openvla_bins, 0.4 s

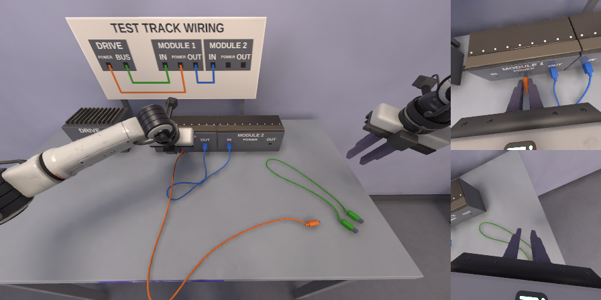R 378 19 490, 0 46 89, 86 45 -23, 26. L -157 -3 635, -1 23 97, 100 -1 1, 13. Base. Head 3 45. Camera 499, 0 -71 -70

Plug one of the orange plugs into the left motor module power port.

128 128 128 128 128 128 51 128 122 134 128 128 128 0 128 128 128 128 128
